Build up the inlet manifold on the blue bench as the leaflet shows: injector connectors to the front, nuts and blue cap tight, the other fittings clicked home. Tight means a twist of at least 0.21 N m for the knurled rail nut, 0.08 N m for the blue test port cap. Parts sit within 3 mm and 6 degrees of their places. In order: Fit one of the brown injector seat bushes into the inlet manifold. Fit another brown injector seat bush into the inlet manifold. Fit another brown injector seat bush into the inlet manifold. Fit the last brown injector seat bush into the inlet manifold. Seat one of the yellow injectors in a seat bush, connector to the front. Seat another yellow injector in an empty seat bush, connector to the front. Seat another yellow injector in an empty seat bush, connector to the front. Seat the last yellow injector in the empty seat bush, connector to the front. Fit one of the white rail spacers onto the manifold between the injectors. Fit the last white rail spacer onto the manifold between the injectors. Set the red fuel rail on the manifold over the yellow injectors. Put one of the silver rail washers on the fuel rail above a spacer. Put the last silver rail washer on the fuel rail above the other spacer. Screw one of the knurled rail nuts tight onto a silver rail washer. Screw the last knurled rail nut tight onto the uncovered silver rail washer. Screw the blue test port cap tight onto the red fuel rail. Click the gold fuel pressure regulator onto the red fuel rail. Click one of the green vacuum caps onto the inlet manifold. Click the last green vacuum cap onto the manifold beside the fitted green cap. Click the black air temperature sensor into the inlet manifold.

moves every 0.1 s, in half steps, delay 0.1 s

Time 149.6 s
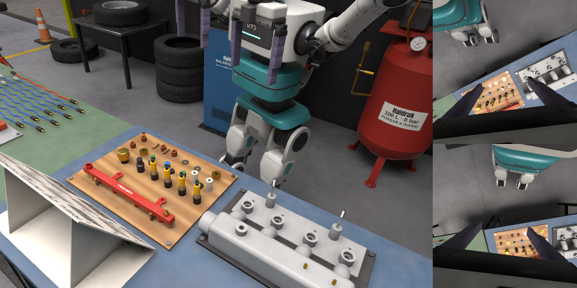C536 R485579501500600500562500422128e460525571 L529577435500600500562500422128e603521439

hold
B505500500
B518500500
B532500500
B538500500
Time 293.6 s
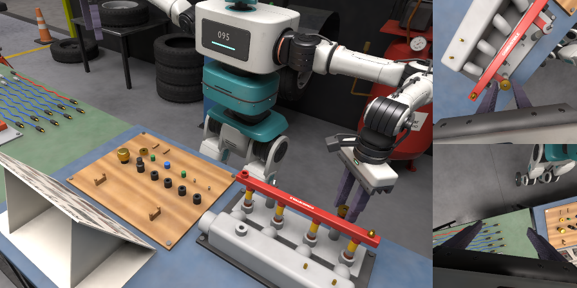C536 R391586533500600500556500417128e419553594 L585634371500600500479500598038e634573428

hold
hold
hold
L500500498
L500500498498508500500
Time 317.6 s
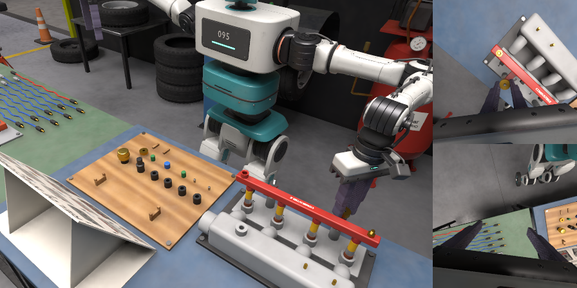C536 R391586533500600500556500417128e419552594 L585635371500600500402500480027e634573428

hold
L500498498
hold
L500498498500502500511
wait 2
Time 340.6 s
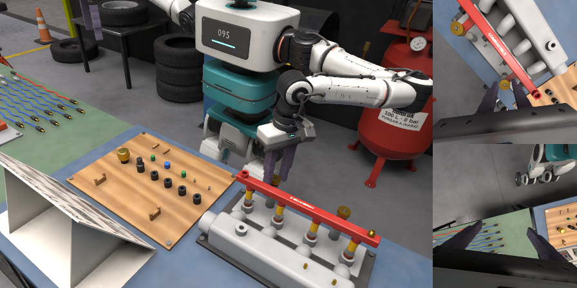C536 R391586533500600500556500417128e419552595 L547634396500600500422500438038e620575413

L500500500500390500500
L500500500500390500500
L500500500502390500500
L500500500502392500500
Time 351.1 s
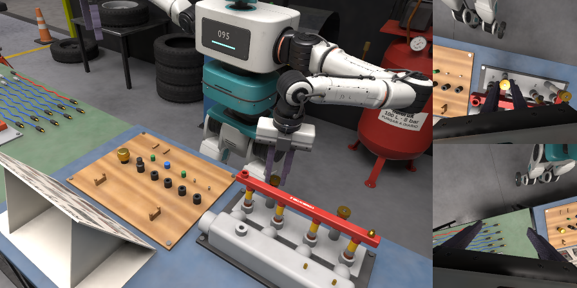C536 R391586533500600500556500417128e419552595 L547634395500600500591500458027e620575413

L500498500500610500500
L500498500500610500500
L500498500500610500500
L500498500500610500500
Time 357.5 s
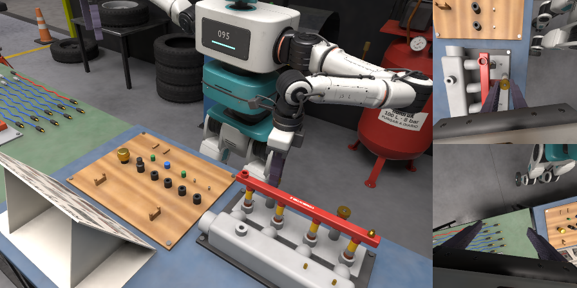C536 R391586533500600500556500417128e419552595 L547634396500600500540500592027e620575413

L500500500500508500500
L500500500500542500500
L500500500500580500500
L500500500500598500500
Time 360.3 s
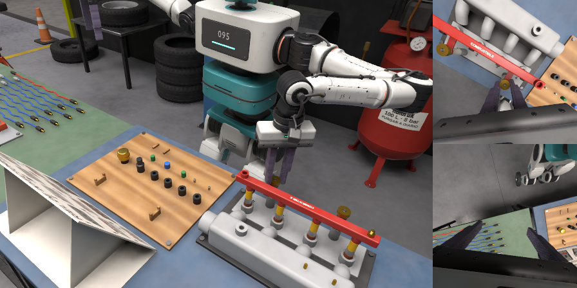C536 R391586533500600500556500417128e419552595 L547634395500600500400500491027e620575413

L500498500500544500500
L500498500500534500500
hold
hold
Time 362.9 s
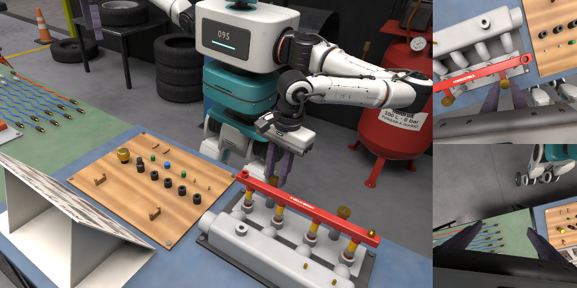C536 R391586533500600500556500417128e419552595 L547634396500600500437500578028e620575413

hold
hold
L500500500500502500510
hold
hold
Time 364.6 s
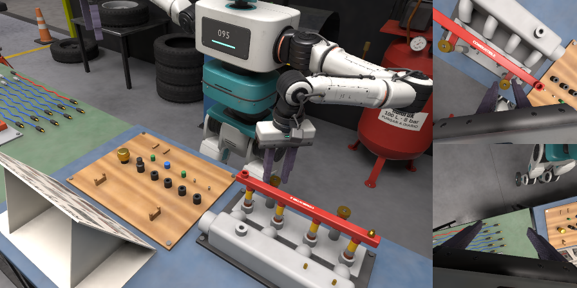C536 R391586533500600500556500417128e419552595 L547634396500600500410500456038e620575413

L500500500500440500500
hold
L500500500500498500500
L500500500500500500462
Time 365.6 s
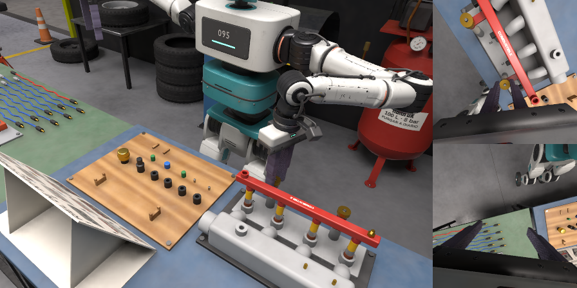C536 R391586533500600500556500417128e419552595 L547634396500600500419500441028e620575413

L500500500500536500500
L500500500500568500500
L500500500500582500500
L498500500500580500500
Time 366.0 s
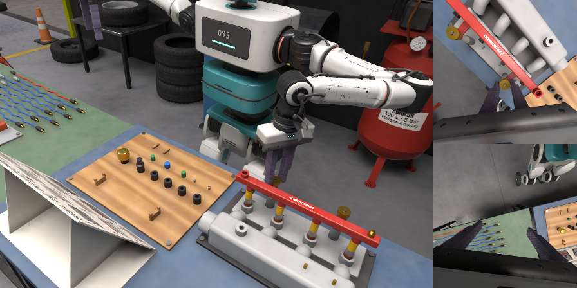C536 R391586533500600500556500417128e419552595 L547634395500600500403500478030e620575413

L500500500500550500500
L500500500500518500500
hold
hold
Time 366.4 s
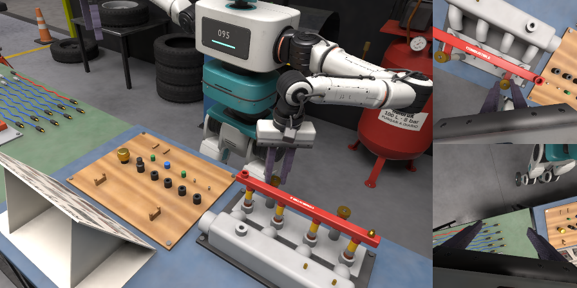C536 R391586533500600500556500417128e419552595 L547634396500600500400500500028e620575413

L500500500500530500500
L500500500500562500500
L500500500500574500500
L500500502500576500500
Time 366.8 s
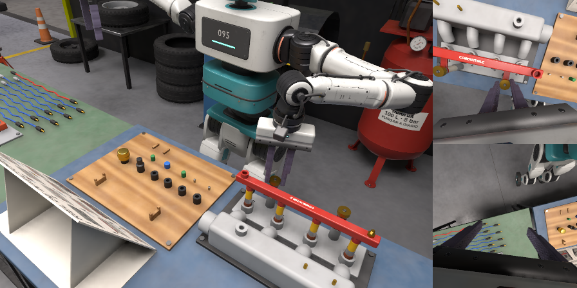C536 R391586533500600500556500417128e419552595 L547634395500600500406500535029e620575413

L500500502500576500500
L500500500500570500500
L498500500500544500500
hold
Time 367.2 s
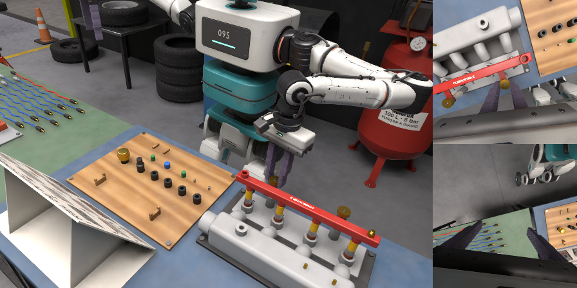C536 R391586533500600500556500417128e419552595 L548634396500600500433500574028e620576413

hold
L498500500500532500500
L498500500500560500500
L500500500500548500500
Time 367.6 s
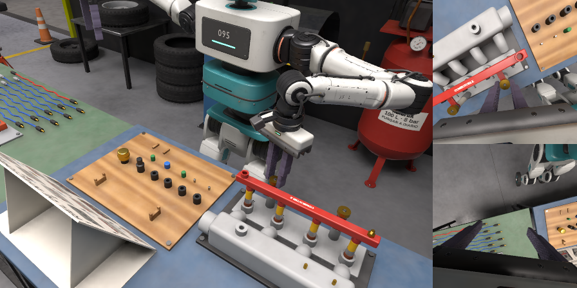C536 R391586533500600500556500417128e419552595 L547634395500600500450500587029e620576413

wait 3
L500500500500502500510
L500500500500502500509
hold
hold
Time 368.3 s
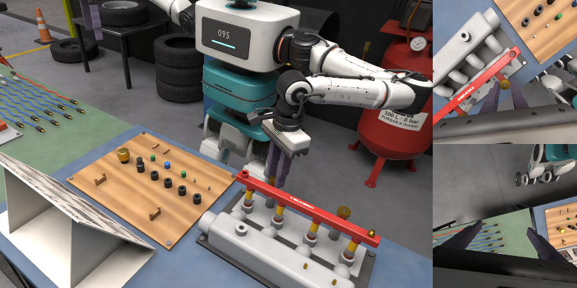C536 R391586533500600500556500417128e419552595 L547634396500600500457500590029e620576413

hold
hold
L500500500500478500500
L500500500500436500500
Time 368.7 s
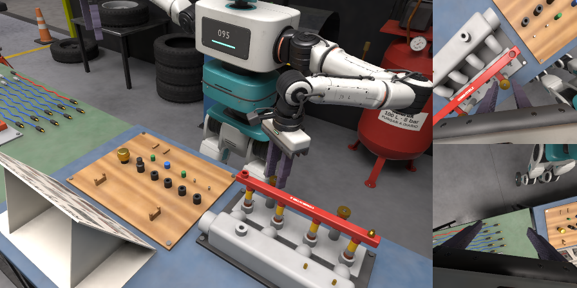C536 R391586533500600500556500417128e419552595 L547634396500600500456500590038e620576413

L500500500500406500500
L500500500500398500500
L500500500500396500500
L500500500500396500500
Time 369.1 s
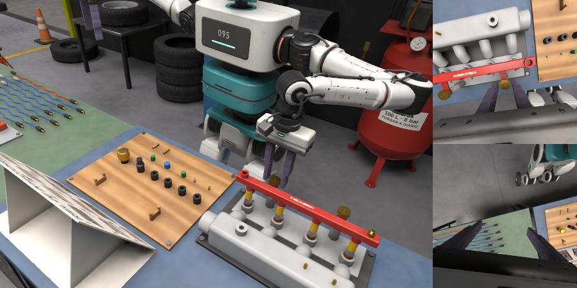C536 R391586533500600500556500417128e419552595 L547634396500600500409500541038e620576413

L500500500500398500500
L500500500500398500500
L500500500500396500500e502494500
L500500500500396500500
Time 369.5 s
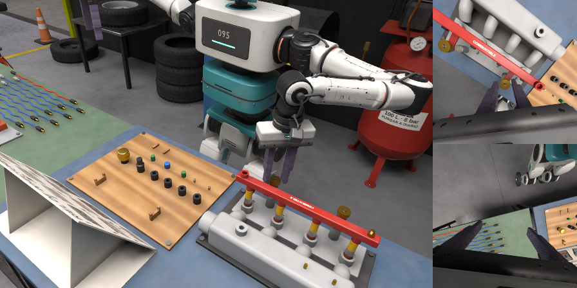C536 R391586533500600500556500417128e419551595 L547634396500600500407500464038e620576413

L500500500500398500500
L500500500500398500500
L500500500500420500500
L500500500500462500500
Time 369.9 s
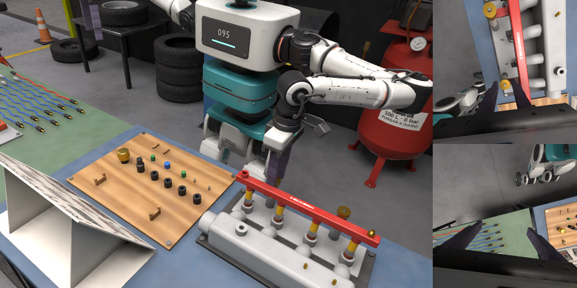C536 R391586533500600500556500417128e419551595 L547634396500600500462500408038e620576413

L500500500
hold
L500500500500500500462
hold
hold
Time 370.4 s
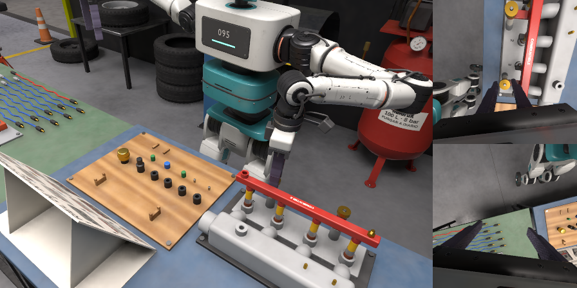C536 R391586533500600500556500417128e419551595 L547634395500600500466500406037e620576413

hold
hold
hold
L500500500500522500500
L500500500500562500500
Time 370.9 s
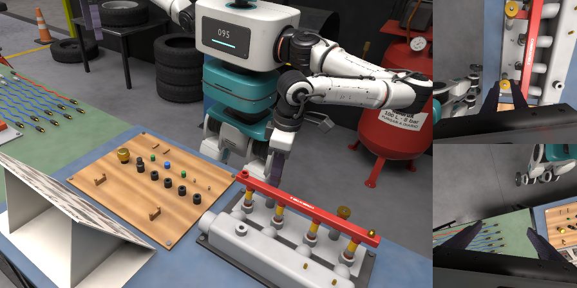C536 R391586533500600500556500417128e419551595 L547634396500600500460500408029e620576414

L500500500500590500500
L500500500500596500500
L500500500500596500500
L500500500500598500500
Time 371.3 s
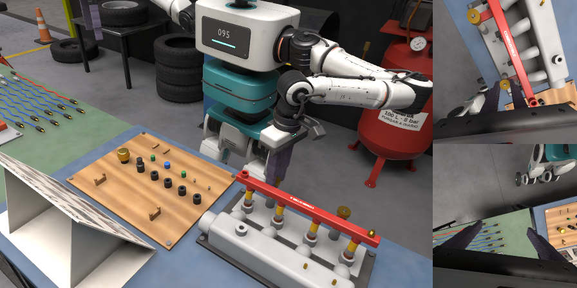C536 R391586533500600500556500417128e419551595 L547634396500600501411500454030e620576413

L500500500498600500500
L500500500500598500500
L500500500500576500500
L500500500500536500500
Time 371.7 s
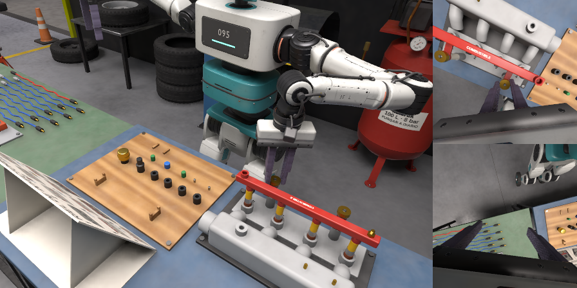C536 R391586533500600500556500417128e419551595 L547634396500600500401500515028e620576413

hold
hold
L500500500500536500500
L500500500500568500500
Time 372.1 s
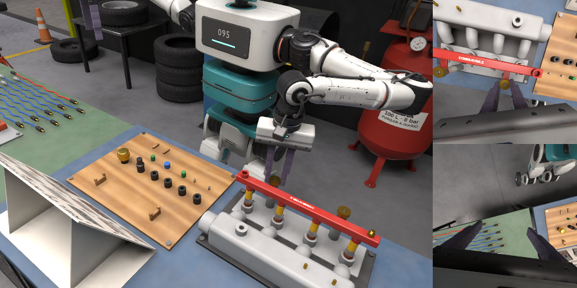C536 R391586533500600500556500417128e419551595 L547634396500600500406500533029e620576413

L500500500500580500500
L500500500500580500500
L500500500500580500500
L500500500500574500500
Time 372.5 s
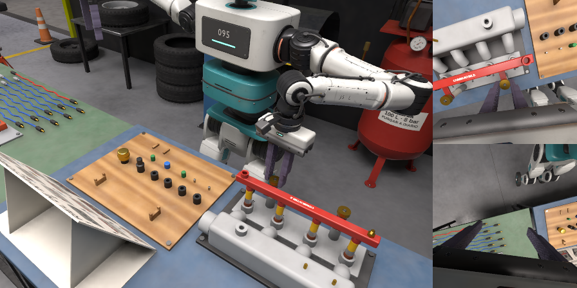C536 R391586533500600500556500417128e419551595 L547634396500600500435500576028e620576413

L500500500500546500500
L500500500500518500500
hold
hold
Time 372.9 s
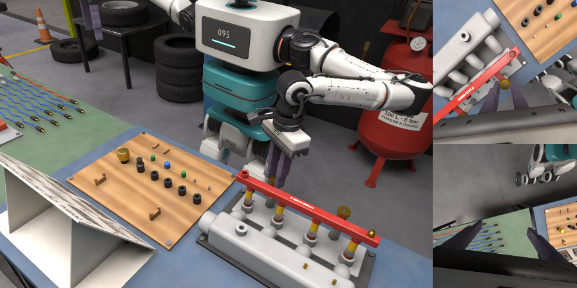C536 R391586533500600500556500417128e419551595 L547634396500600500458500591029e620577413

L500500500500502500510
L500500500500502500509
hold
hold
L500500500500492500500
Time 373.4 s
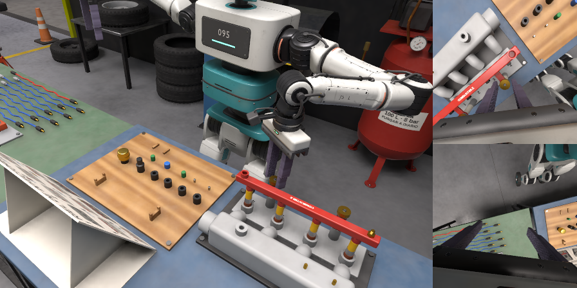C536 R391586533500600500556500417128e419551595 L547634396500600500458500591038e620577413

L500500500500456500500
L500500500500418500500
L500500500500400500500
L500500500500398500500
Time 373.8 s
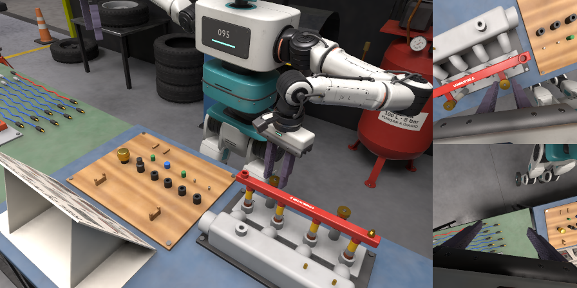C536 R391586533500600500556500417128e419551595 L547634396500600500413500550038e620577413

L500500500500398500500
L500500500500396500500
L500500500500396500500
L500500500500398500500
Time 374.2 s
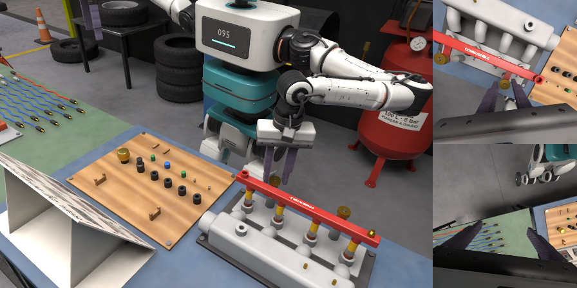C536 R391586533500600500556500417128e419551595 L547634396500600500403500474038e620577413

L500500500500398500500
L500500500500396500500e500494498
L500500500500396500500
L500500500500398500500
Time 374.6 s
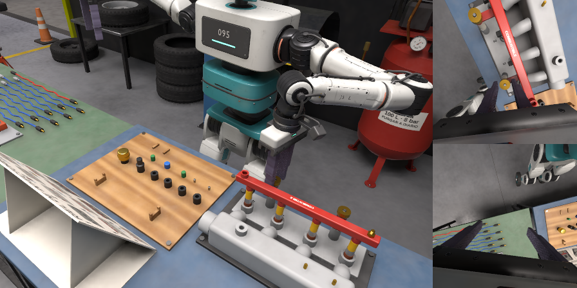C536 R391586533500600500556500417128e419551595 L547634396500600500450500413038e620576413

L500502500500398500500
L500500500500398500500
L500500500500398500500
L500500500502404500500
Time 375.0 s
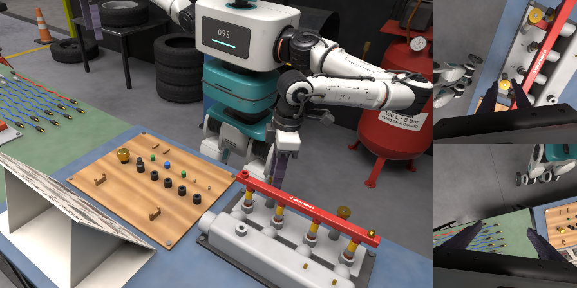C536 R391586533500600500556500417128e419551595 L547634396500600500525500403038e620576413

L500500500502440500500
L500500500500478500500
hold
L500500500500502500462
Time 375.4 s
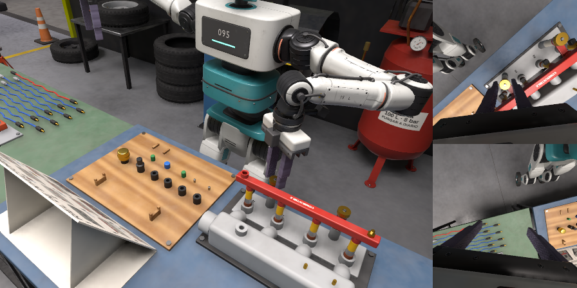C536 R391586533500600500556500417128e419551595 L547634396500600500542500409038e620577413

hold
hold
hold
hold
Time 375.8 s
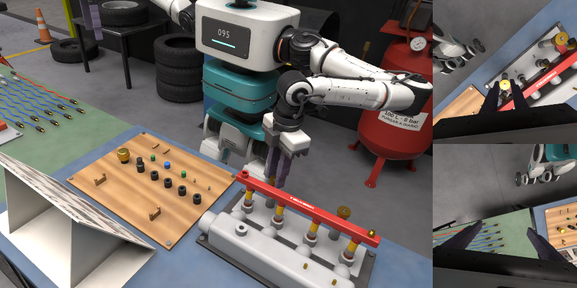C536 R391586533500600500556500417128e419551595 L547634395500600500541500409029e620577413

hold
L500500500500506500500
L500500500500540500500
L500500500500576500500
L500500500500592500500
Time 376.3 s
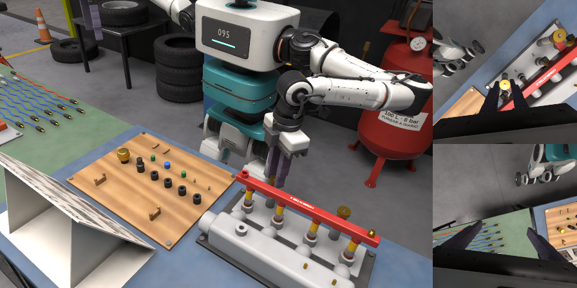C536 R391586533500600500556500417128e419551595 L547634395500600500514500401029e620577413

L500500500500596500500
L500500500500594500500
L500500500500594500500
L500500500500596500500
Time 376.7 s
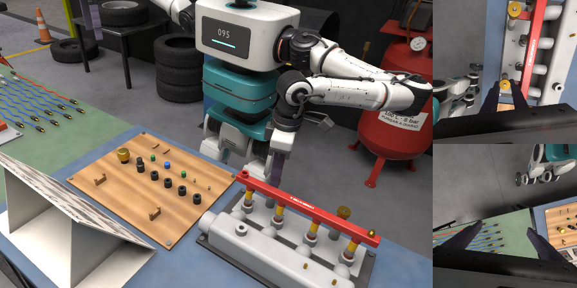C536 R391586533500600500556500417128e419551595 L547634396500600500446500416030e620577413

L500500500500596500500e502492498
L500500500500596500500
L500500500500596500500
L500500500500596500500
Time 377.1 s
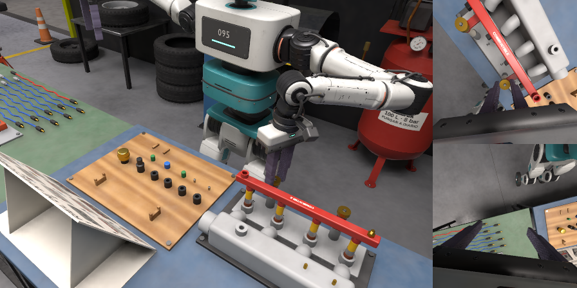C536 R391586533500600500556500417128e419551595 L547634396500600500407500465030e620576413

L500500500500596500500
L500500500500596500500
L500500500500588500500
L500500500500556500500
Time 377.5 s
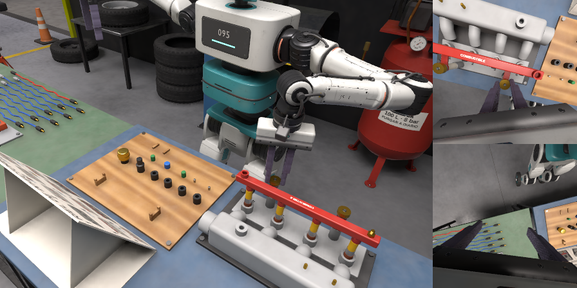C536 R391586533500600500556500417128e419551595 L547634396500600500409500541030e620576413

hold
hold
hold
L500500500500536500500
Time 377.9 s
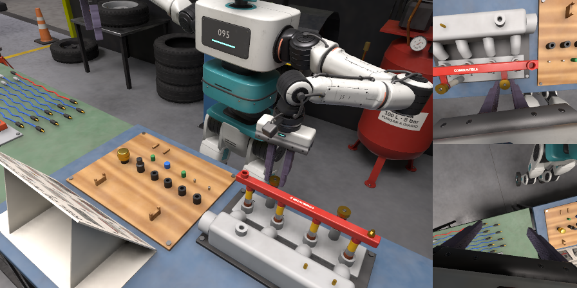C536 R391586533500600500556500417128e419551595 L547634396500600500413500549029e620576413

L500500500500572500500
L500500500500582500500
L500500500500576500500
L500500500500548500500
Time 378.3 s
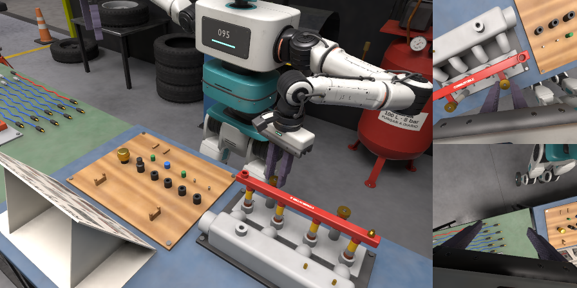C536 R391586533500600500556500417128e419551595 L547634396500600500451500587029e620577414

L500500500500520500500
hold
hold
L500500500500502500510
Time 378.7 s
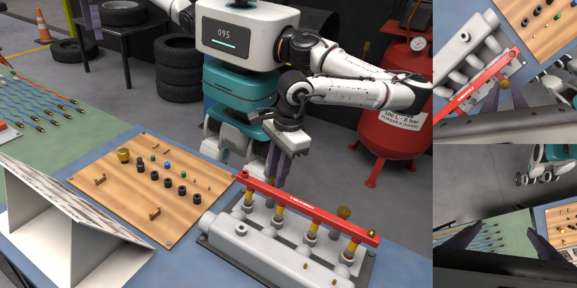C536 R391586533500600500556500417128e419551595 L547634396500600500458500591029e620577414

L500500500500502500509
hold
hold
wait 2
L500500500500492500500
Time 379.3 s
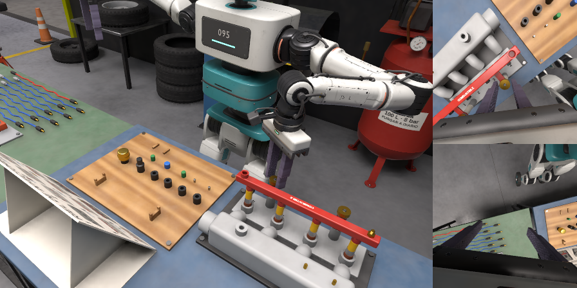C536 R391586533500600500556500417128e419551595 L547634396500600500459500591038e620577414

L500500500500456500500
L500500500500418500500
L498500500500400500500
L500500500500398500500
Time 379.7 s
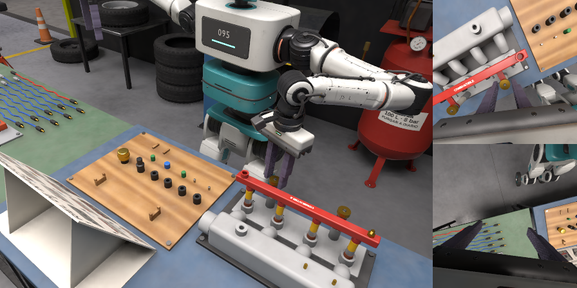C536 R391586533500600500556500417128e419551595 L547634396500600500419500558038e620577413

L500500500502398500500
L500500500500396500500
L500500500500396500500
L500500500500398500500e500494498
